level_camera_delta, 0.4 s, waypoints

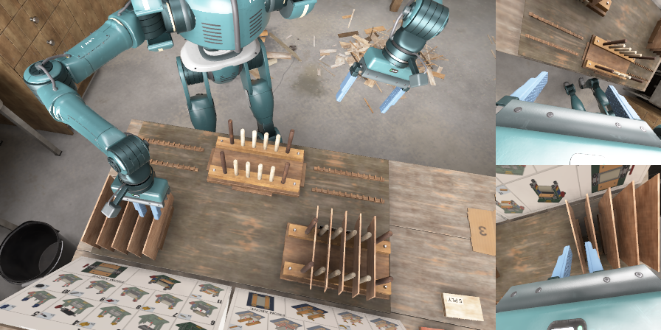R -239 725 228, -5 97 -24, -98 0 19, 26. L 275 599 465, -28 94 -19, -96 -27 8, 110. Base. Camera 874, 0 90 44, 100 0 0

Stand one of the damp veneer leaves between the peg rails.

R501505500500500500500 L500501500500500500500 B500500500
